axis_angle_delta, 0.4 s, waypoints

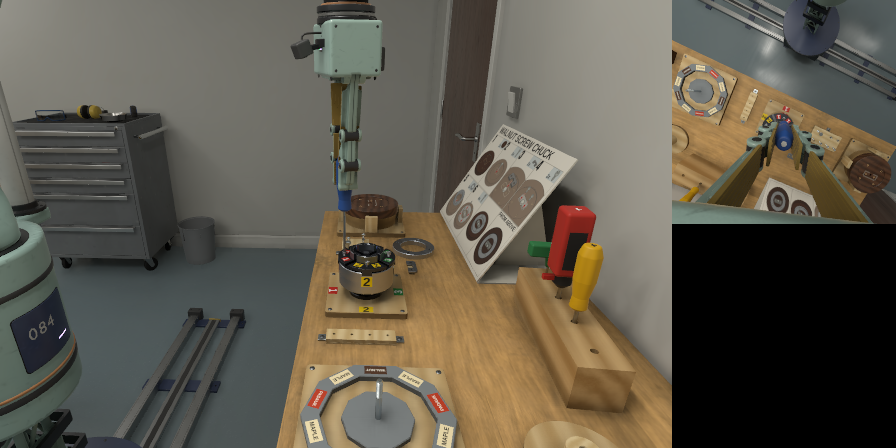R 713 68 238, 0 0 -100, -29 96 0, 25. Camera 730 -645 432, -4 93 -38, 100 5 0

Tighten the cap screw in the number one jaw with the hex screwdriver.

position: 0.0 0.0 0.7; rotation: 0.00 0.00 1.00 37.7; gripper: 0.0
